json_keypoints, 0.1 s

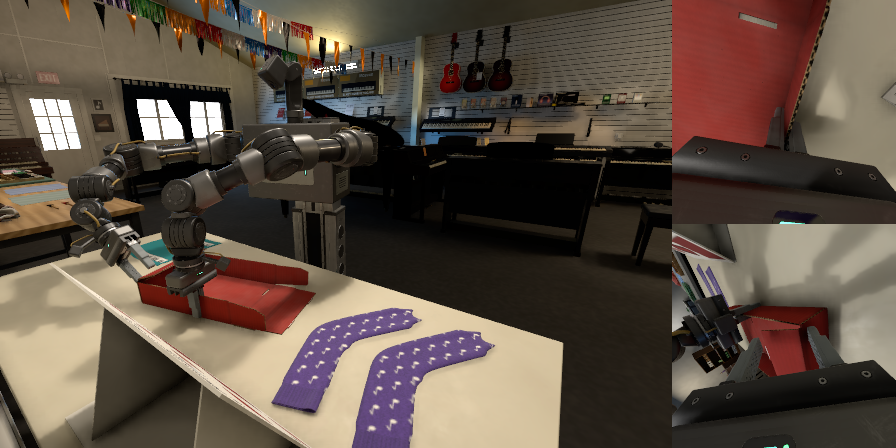R 595 -177 889, -3 73 -68, 2 -68 -73, 64. L 605 9 817, 0 1 -100, 100 4 0, 3. Base. Camera 1098 591 1254, -88 -37 -30, -38 92 -2
{"right": {"points": [598.5, -264.2, 971.3, 594.2, -148.1, 919.8, 596.3, -205.4, 858.7]}, "left": {"points": [604.3, 8.5, 937.3, 616.0, 9.8, 817.4, 593.3, 9.0, 817.3]}, "base": [0.0, 0.0, 0.000]}

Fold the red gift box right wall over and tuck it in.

{"right": {"points": [599.5, -266.6, 967.9, 595.4, -152.4, 914.4, 597.3, -205.5, 857.6]}, "left": {"points": [604.3, 8.2, 934.4, 617.0, 9.1, 814.5, 592.2, 8.3, 814.4]}}
